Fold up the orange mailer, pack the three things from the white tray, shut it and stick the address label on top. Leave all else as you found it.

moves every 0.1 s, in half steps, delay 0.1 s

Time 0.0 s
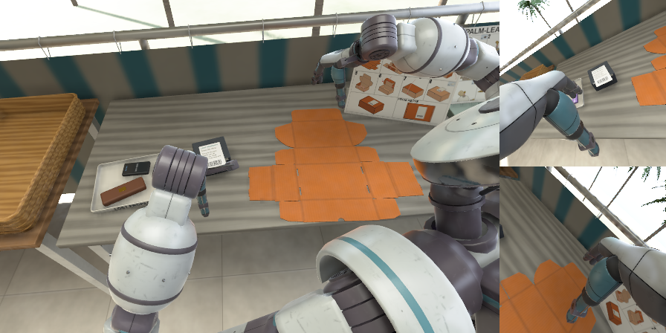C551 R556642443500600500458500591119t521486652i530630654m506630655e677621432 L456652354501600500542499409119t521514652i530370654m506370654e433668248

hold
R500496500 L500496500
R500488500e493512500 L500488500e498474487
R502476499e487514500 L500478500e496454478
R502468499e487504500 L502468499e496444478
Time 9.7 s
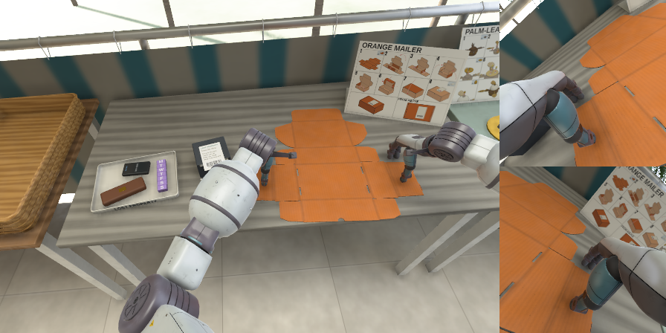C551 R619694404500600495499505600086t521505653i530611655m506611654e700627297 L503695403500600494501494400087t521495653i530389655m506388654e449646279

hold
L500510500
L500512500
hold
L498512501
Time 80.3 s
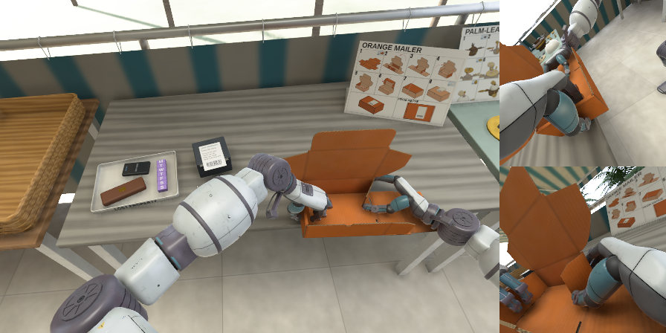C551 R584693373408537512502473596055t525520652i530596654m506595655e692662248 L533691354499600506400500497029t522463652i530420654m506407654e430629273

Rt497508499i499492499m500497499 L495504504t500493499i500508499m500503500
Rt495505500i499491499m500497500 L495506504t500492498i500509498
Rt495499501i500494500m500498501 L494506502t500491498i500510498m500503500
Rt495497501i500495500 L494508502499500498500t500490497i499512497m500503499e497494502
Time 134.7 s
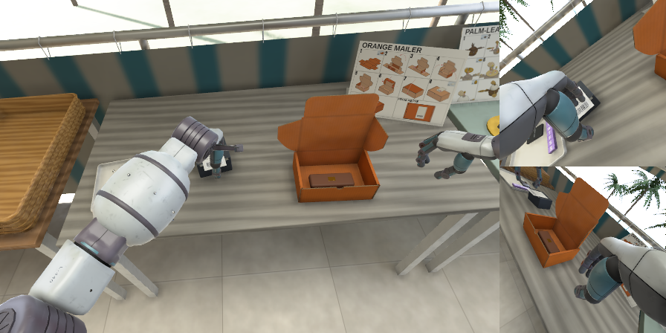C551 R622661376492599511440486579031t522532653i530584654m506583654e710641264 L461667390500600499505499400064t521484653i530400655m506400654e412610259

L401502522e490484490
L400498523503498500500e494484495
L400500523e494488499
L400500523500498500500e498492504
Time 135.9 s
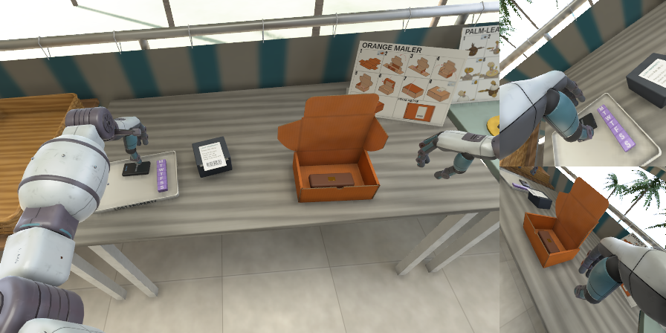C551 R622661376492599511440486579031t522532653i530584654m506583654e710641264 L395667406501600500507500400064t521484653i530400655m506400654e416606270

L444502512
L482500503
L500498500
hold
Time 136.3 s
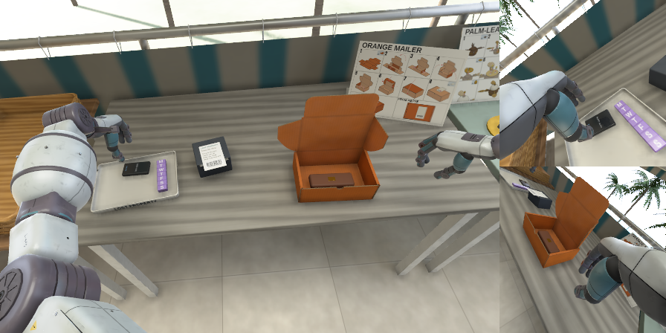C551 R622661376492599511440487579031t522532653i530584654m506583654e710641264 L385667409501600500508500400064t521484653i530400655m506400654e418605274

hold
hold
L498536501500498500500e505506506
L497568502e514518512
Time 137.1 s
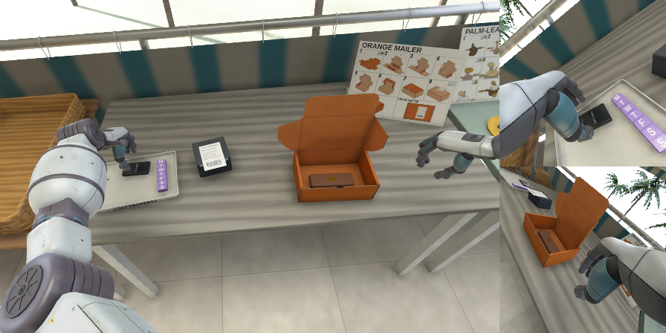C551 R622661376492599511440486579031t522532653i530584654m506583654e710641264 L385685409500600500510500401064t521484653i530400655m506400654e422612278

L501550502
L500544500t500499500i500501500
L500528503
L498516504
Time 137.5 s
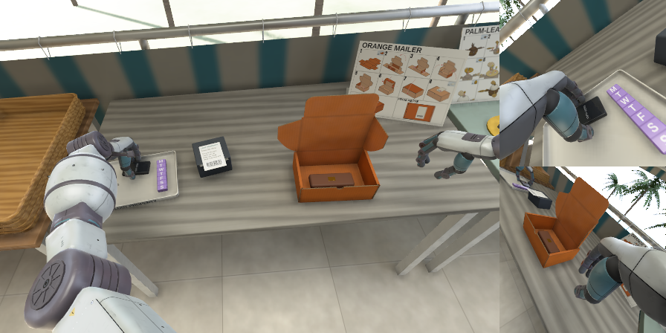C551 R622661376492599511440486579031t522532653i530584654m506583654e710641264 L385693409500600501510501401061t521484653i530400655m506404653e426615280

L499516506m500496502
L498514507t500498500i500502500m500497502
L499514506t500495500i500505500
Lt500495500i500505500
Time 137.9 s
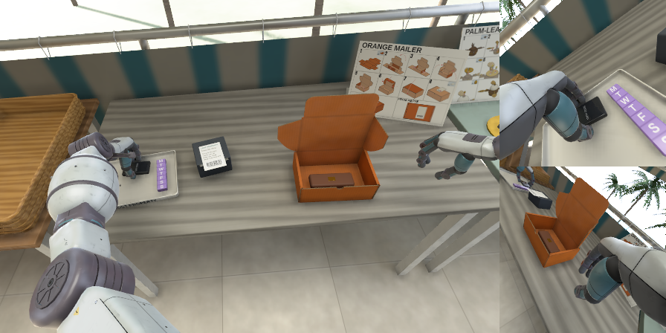C551 R622661375492599511440486579031t522532653i530584654m506583654e710641263 L384693410499600502510502401058t522482653i530402655m506406653e426615281

Lt500496500i500505500
Lt500501500i500506500
Lt500497500i500503500m500499502
Lt500494499i500503499m500499501
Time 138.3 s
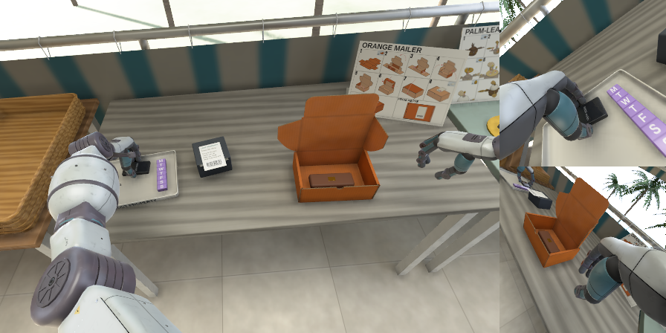C551 R622661375492599511440486579031t522532653i530584654m506583654e710641263 L385693410499600502510502401053t521480653i530408655m506407653e426615281

Lt500492499i500503499m500499501
L500514500
Lm500499501
hold
Lt500495500
L500514497t500498500i500501500
L501514492t500501500i500499500m500499500
L502514489
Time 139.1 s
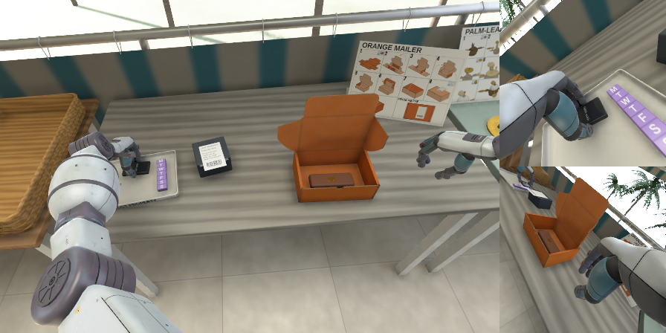C551 R622661375492599511440486579031t522532653i530584654m506583654e710641264 L385694410499600502510502401052t521480653i530407655m506408653e426615281

L500512487t500501500i500499500m500499500
L500508487t500501500i500499500m500498500
L500506487t500503500i500497500m500496501
Lt500505500i500495500m500496500
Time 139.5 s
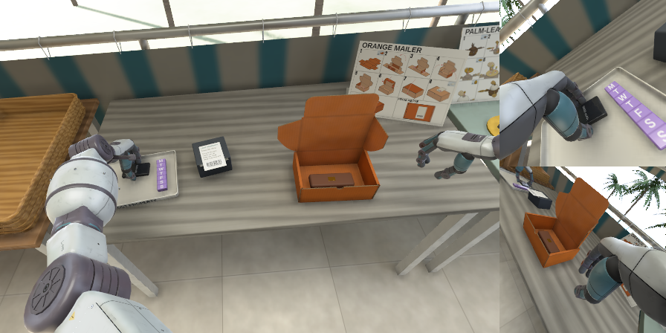C551 R622661376492599511440486579031t522532653i530584654m506583654e710641264 L385695408500600501510501401056t521481653i530405655m506405653e424616278

Lt500506500m500496500
Lt500505500i500498500m500497500
Lt500498500i500502500m499499502
Lt500494500i500505500m499502502
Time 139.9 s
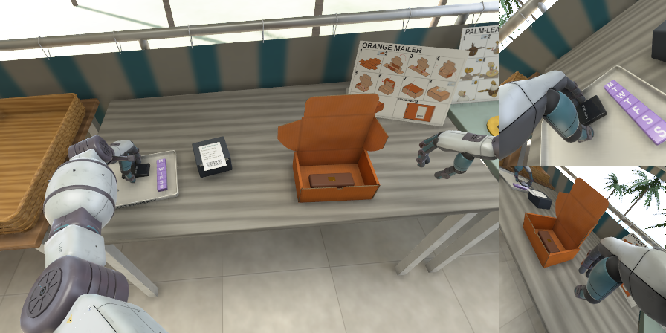C551 R622661376492599511440486579031t522532653i530584654m506583654e710641264 L385695407500600500510500401064t521486653i530401655m506403653e424616278

Lm499503501
Lt500495500i500505500m500505500
Lt500495500i500505500m500505500
L500504500i499500500m500505500
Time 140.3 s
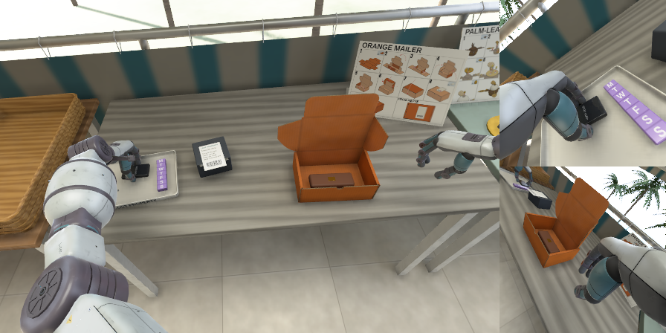C551 R622661376492599511440486579031t522532653i530584654m506583654e710641264 L385695407500600500510500401055t521481653i530407655m506406654e424616278

Lt500496500i500502500m500501500
Lt501487499i500508499m500503499
Lt501479496i500514497m500506498
Lt502476496i500515497m500507498
Lt502475495i499516497m501509498
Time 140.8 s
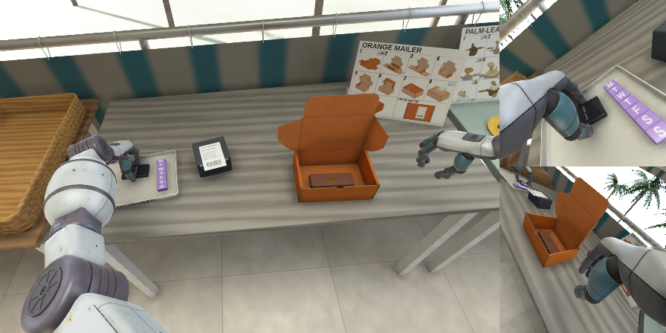C551 R622661376492599511440486579031t522532653i530584654m506583654e710641264 L385695407500600500510500401050t521479653i530409654m506408654e424616278

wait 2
L500460500
L502418499e466464475
L506396498
L518408494
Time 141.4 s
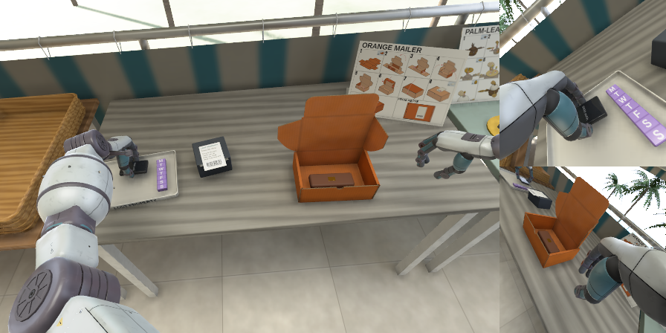C551 R622661376492599511440486579031t522532653i530584654m506583654e710641264 L385684407500600500510500401050t522479653i530409655m506408654e419610273

L538430491
L557452490
L577476482
L593488480500502500500
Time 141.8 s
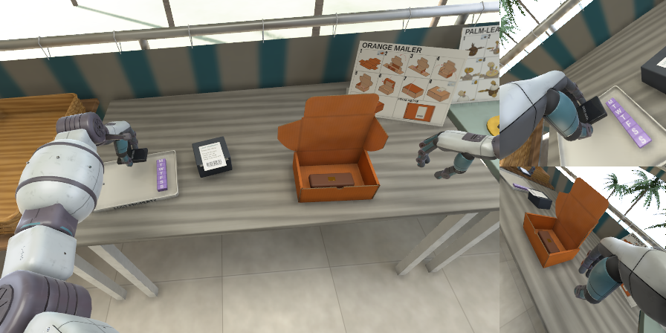C551 R622661376492599511440486579031t522532653i530584654m506583654e710641264 L395670405500600500510500401050t522479653i530409655m506408654e414606266

L599496478e485494466
L602496479499502498500e488494474
L602498479e492498479
L602500479499502498500
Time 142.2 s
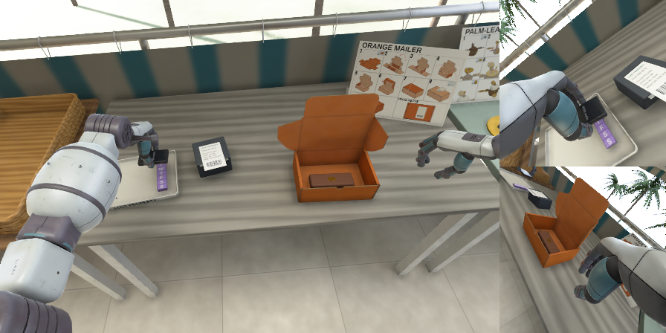C551 R622661376492599511440486579031t522532653i530584654m506583654e710641264 L416669400499600500509500400050t522479653i530409655m506408654e411606259

L600498477
L602498476499502498500
L602498479
L602498479499502498500
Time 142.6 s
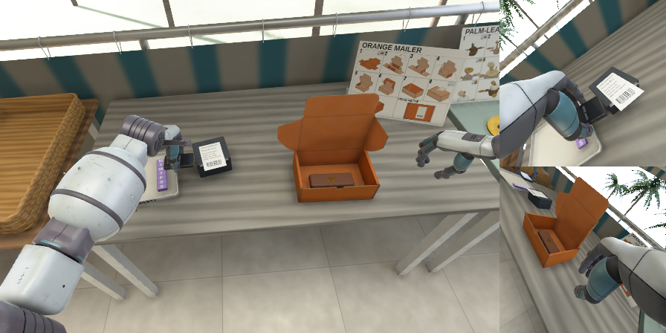C551 R622661376492599511440486579031t522532653i530584654m506583654e710641264 L438668395499600500508500400050t522479653i530409655m506408654e411608257

L602500479499502498500
L602498479e508512511
L602498479499502498500
L602498479
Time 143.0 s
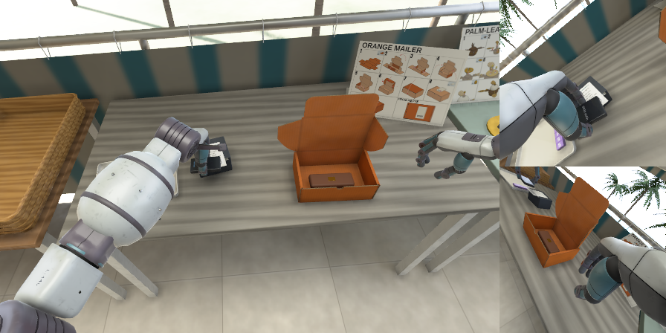C551 R622661376492599511440487579031t522532653i530584654m506583654e710641264 L461668390500600500507500400050t522479653i530409655m506408654e413611259

L600498477500502500500
L600498477500502500500
L602498479
L601498482499502498500e528526534
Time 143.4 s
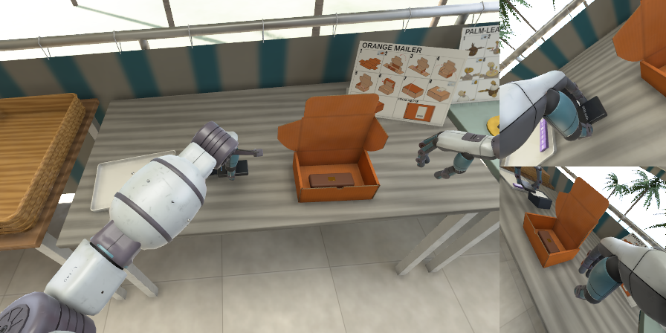C551 R622661376492599511440487579031t522532653i530584654m506583654e710641264 L483667385500600500506500400050t522479653i530409655m506408654e418618264

L601500484e534526539
L601500492498502501500e541532544
L603502498e550536550
L602504503500502500500e555538554
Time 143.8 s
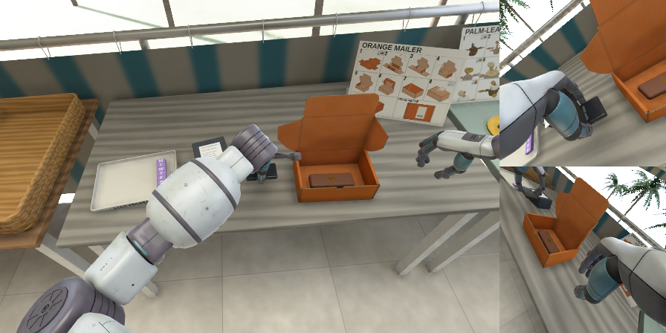C551 R622661376492599511440487579031t522532653i530584654m506583654e710641264 L505667382500600500505500400050t522479653i530409655m506408654e427624274

L603504508e561536554
L603504510e565534556
L602500513e569530558
L604506512e572530556
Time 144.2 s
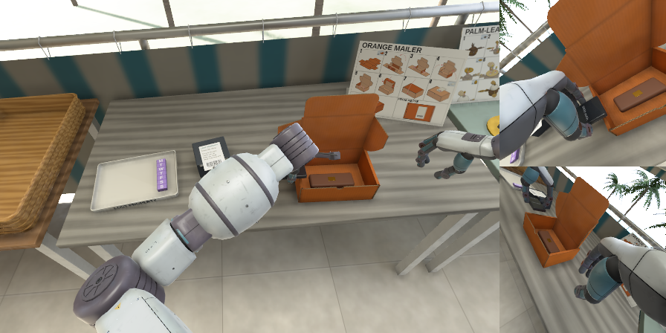C551 R622661376492599511440487579031t522532653i530584654m506583654e710641264 L528668384500600500504500400050t522479653i530409655m506408654e441632286

L602506513500502500500e575526554
L602502513e577522550
L603504510e579520548
L596504511e575516544
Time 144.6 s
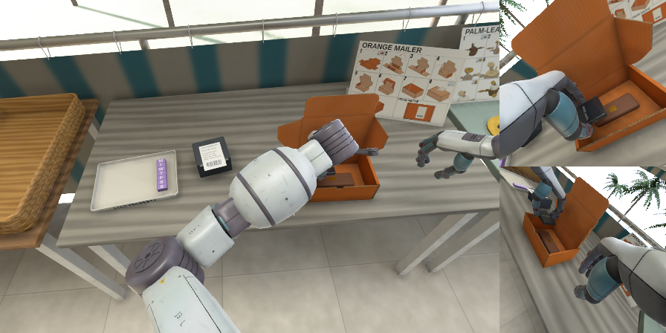C551 R622661376492599511440487579031t522532653i530584654m506583654e710641264 L550669386500600500504500400050t522479653i530409655m506408654e458637297

L560502507
hold
hold
hold
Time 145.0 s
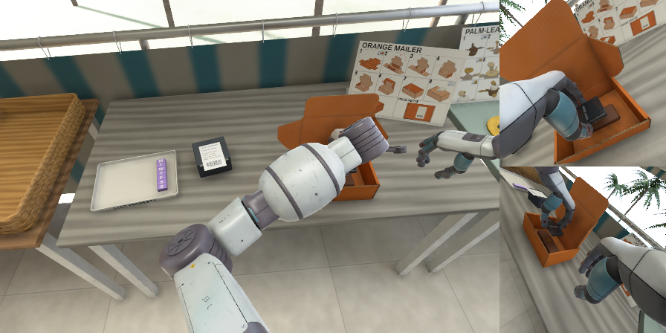C551 R622661376492599511440486579031t522532653i530584654m506583654e710641264 L561669387499600500504500400050t522479653i530409655m506408654e464638301

hold
Lt501476496i500516497m500509498
L503500500
hold
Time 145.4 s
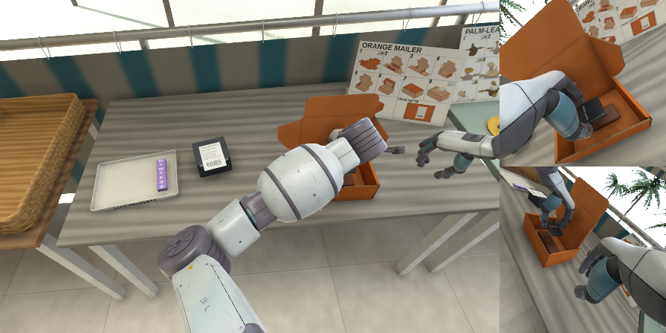C551 R622661376492599511440486579031t522532653i530584654m506583654e710641264 L561669387500600500503500400050t521479653i530409655m506408655e464638301

L500500500
hold
hold
hold
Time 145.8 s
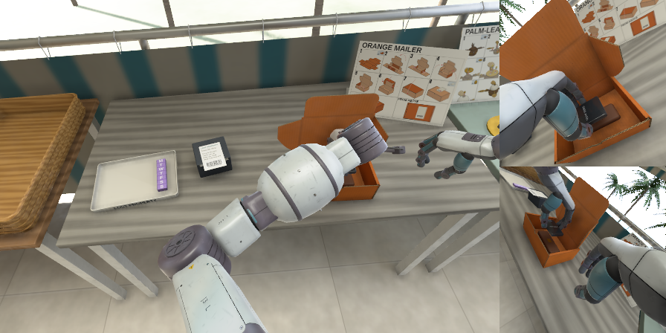C551 R622661376492599511440486579031t522532653i530584654m506583654e710641264 L561670387500600500503500400050t521479653i530409655m506408655e464638301

L500528503
L500554507
L500562507
L499552508e502512489
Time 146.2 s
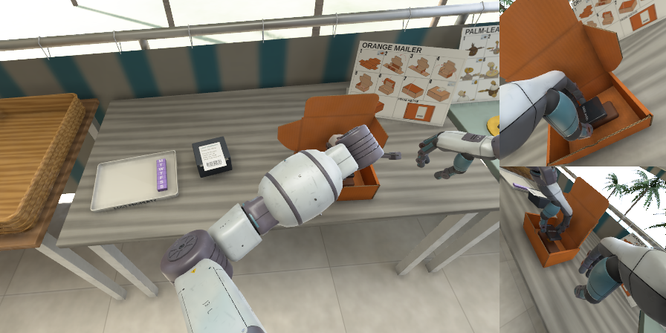C551 R622661376492599511440486579031t522532653i530584654m506583654e710641264 L561679388500600500504500400050t521479653i530409655m506408655e466642298

L499544506
L498534504
L501528502
L501524502500502500500t501481497i500512498m500506498
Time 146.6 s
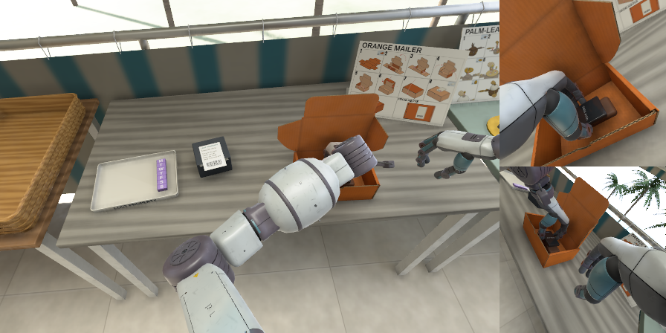C551 R622661376492599511440486579031t522532653i530584654m506583654e710641264 L561687389500600500504500400050t521479653i530409655m506408655e466644297

L500512500t500494499i500504499m500502499
Lt500501500i500499500m500499500
L500502500
Li500499500m500499500
Lt500501500m500499500
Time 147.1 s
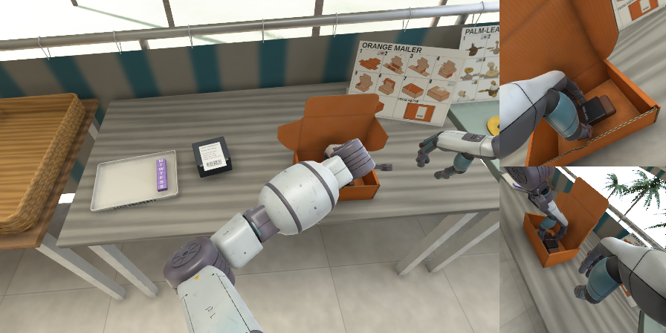C551 R622661376492599511440486579031t522532653i530584654m506583654e710641264 L561689390500600500503500400055t521482653i530407655m506407655e466644296

Lt500502500i500497500m500497500
Lt500506500i500492500m500493500
hold
Lt500502500i500496500
Lt500499500
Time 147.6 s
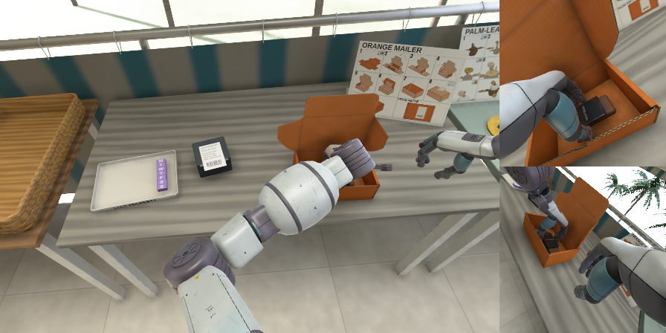C551 R622661376492599511440486579031t522532653i530584654m506583654e710641264 L561689390500600500503500400067t521487653i530399655m506400655e466644296

hold
hold
L498458494
L494418489500498500500e485474516
L480412490500496500500e477468512
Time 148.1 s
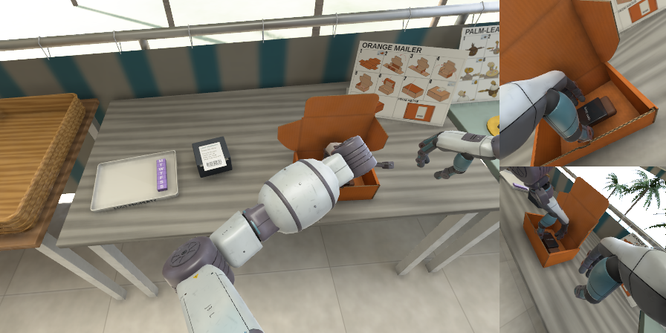C551 R622661376492599511440486579031t522532653i530584654m506583654e710641264 L560680388500600500503500400066t521485653i530399655m506399655e465642298

L459436488500492500500e467476500
L433460488500488500500e454484482
L410480487500486500500e443488468
L402488489499484498500e438486461
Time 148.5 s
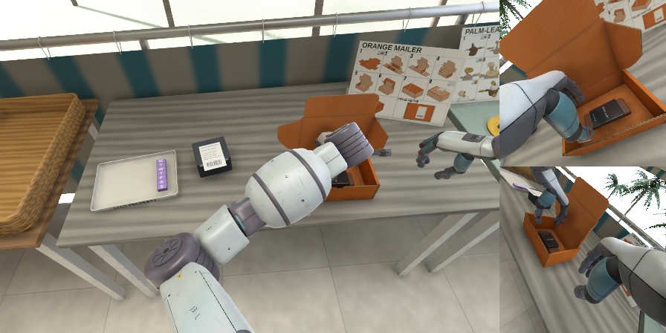C551 R622661376492599511440486579031t522532653i530584654m506583654e710641264 L547670386500600501511501401066t521485653i530399655m506399655e455638294

L399492488497482500500e440484460
L399492488498482501500e442482459
L400492487501482502500e443480458
L400494487500482500500
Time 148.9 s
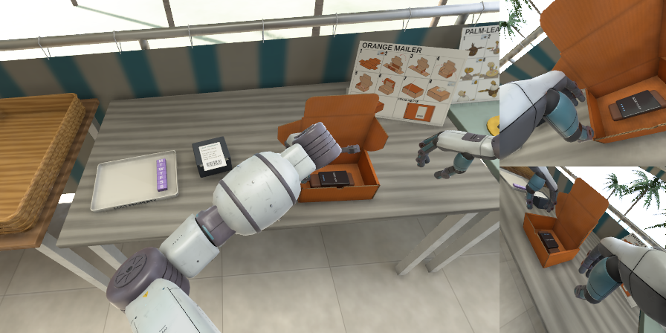C551 R622661376492599511440486579031t522532653i530584654m506583654e710641264 L525669383500600500525500403066t521485653i530399655m506399655e442634285

L400490490500482500500
L402492493498480501500
L406496498498476501500t500498500i500502500m500502500e464480469
L409496506500472500500t500495500i500505500m500505500e472480476
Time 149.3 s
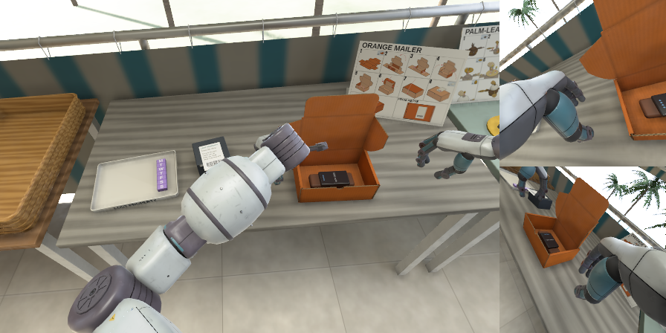C551 R622661376492599511440486579031t522532653i530584654m506583654e710641264 L503667382501600500539500408065t521485653i530400655m506400655e432630276

L413498510500468500500t500495500m500505500e481486484
L415500514500466503500t500495500i500505500m500505500
L418502517500464503500t500496500
L419498518501464502500
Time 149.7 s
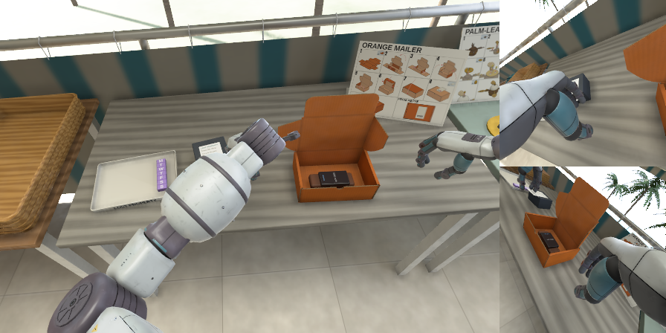C551 R622661376492599511440486579031t522532653i530584654m506583654e710641264 L484667385500600500561500421053t521479653i530406655m506406655e429628273

L418500517500464500500t501491499i499507499m500504499
L418500517498464501500t500499500i500501500m500501500e498492507
L419500518500462503500i500499500m500499500e500490510
L417500520501462502500e503494510
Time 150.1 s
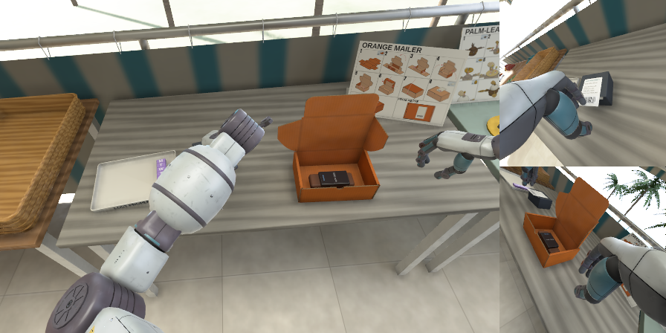C551 R622661376492599511440486579031t522532653i530584654m506583654e710641264 L466667389501600500581499441048t522476653i530408654m506408654e429627274

L417500520501464502500m500499500e504496512
L419500518500464503500e506496515
L419498518501464502500e509496518
L419500518501464502500e510494520
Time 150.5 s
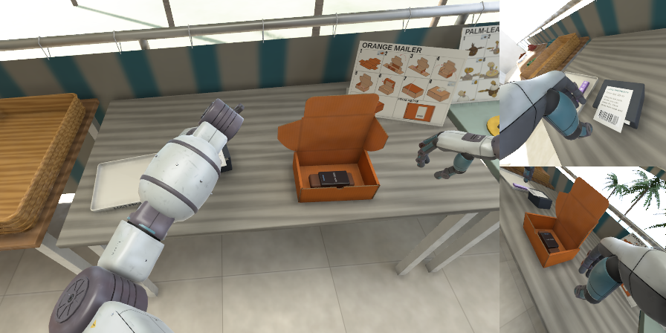C551 R622661376492599511440486579031t522532653i530584654m506583654e710641264 L448667393501600500594499466050t521477653i530407654m506407654e430626277

L419502518498464501500
L420498520501464502500
L419500518501462502500
L419502518501464502500
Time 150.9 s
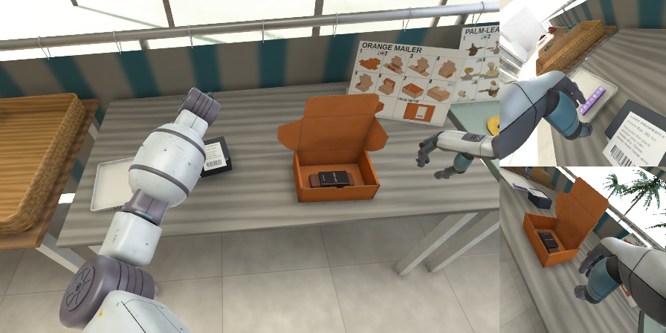C551 R622661376492599511440487579031t522532653i530584654m506583654e710641264 L430668397501600500600499493050t521477653i530407654m506407654e433625283

L419500518500464503500e516482538
L419500518500464503500e518476544
L424498519501466502500
L452498513501480502500
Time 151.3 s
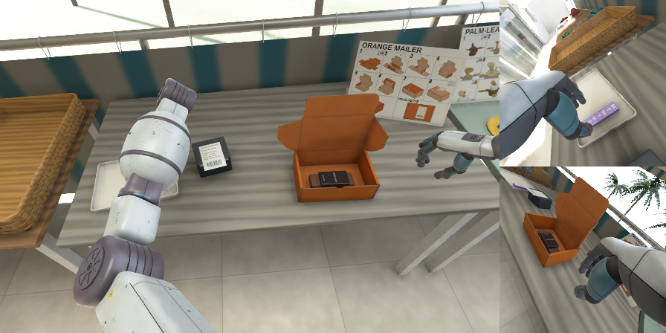C551 R622661376492599511440486579031t522532653i530584654m506583654e710641264 L412667401501600500598499520050t521477653i530407654m506407654e437620291

hold
L500500500
L500498500501500502500
L500504500t500501500i500499500
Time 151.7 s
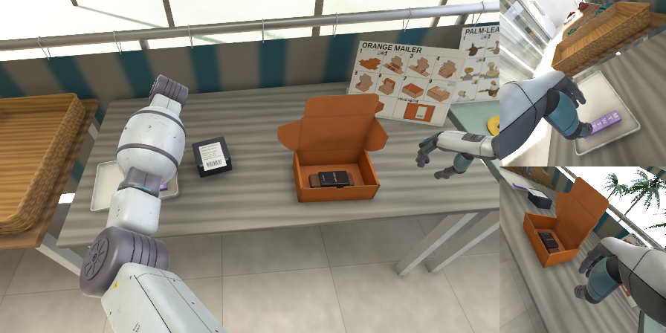C551 R622661376492599511440486579031t522532653i530584654m506583654e710641264 L410667402500600500597500523050t521477653i530407654m506407654e438620293

L500534500
L498566501
L498578501
L500570503
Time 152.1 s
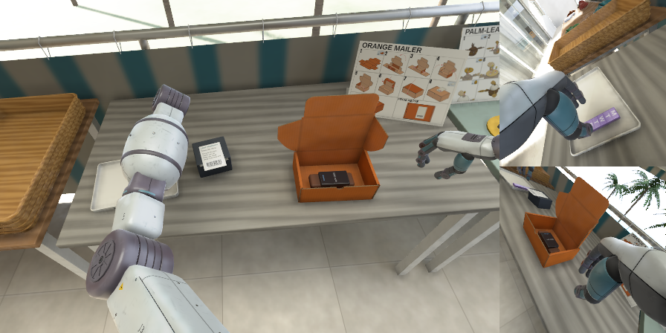C551 R622661376492599511440487579031t522532653i530584654m506583654e710641264 L410679402500600500597500523051t521478653i530406655m506407654e440624293

L498564501
L499558498e510514500
L500550500e508510501
L498542501501500502500
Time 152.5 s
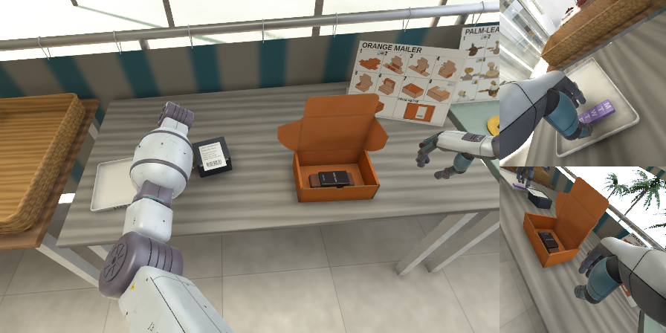C551 R622661376492599511440486579031t522532653i530584654m506583654e710641264 L410692402500600500597500523051t521478653i530406655m506407654e443627293

L500526500
hold
hold
Lt500498500i500501500m500502500
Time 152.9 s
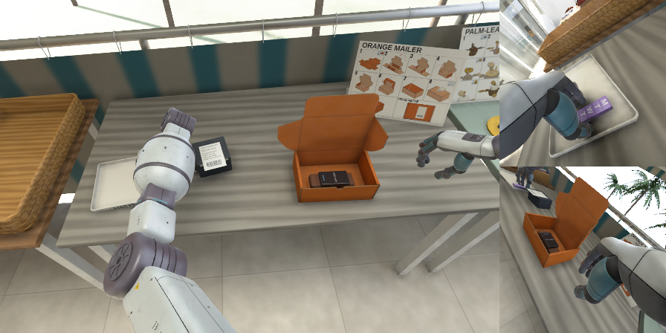C551 R622661376492599511440486579031t522532653i530584654m506583654e710641264 L410695402500600500597500523051t522478653i530406655m506407654e444628293

Lt500495500i500505500m500505500
hold
L500504500t500499500i500501500m501500500
Lt500494500i500502500m500501500
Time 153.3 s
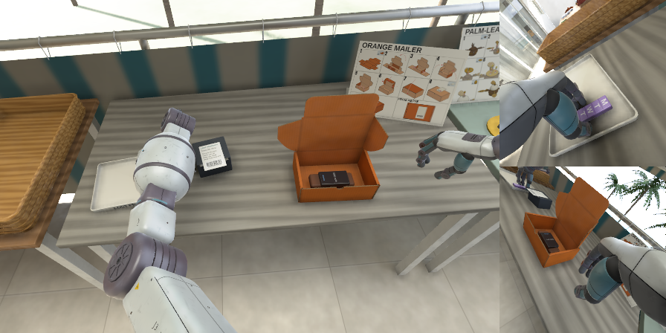C551 R622661376492599511440486579031t522532653i530584654m506583654e710641264 L410695402500600500597500523045t521475653i530410655m506410654e444628293

Lt501490498i500505499m500503499
Lt501487498i500507499m500504499
Lt501490498i500506499m500504499
L500502500t499505501i500497501m500500501
Lt499505501i500498501m500498501
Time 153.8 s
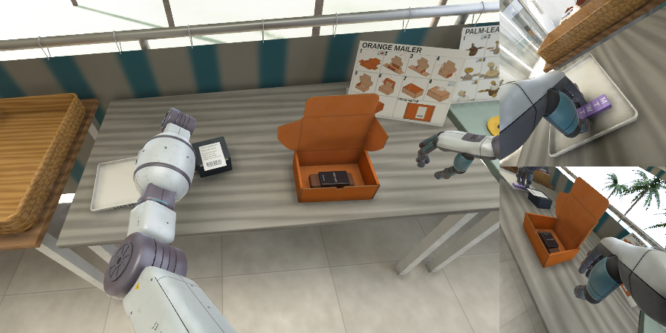C551 R622661376492599511440486579031t522532653i530584654m506583654e710641264 L410695402500600500597500523031t522466652i530415654m506414654e444628293

Lt500500501i500501500m500499500
Lt500493499i500505499m500503499
Lt501489498i500507498m500504499
Li500506499m500504499
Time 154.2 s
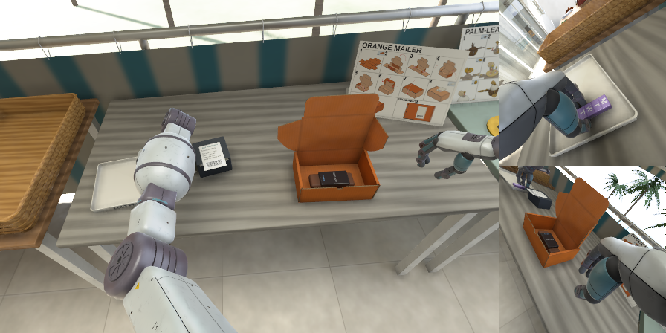C551 R622661376492599511440486579031t522532653i530584654m506583654e710641264 L410695402500600500597500523032t522467653i530416654m506414654e445628293

hold
hold
L499460498i500506499m500503500
L500418497t501491498
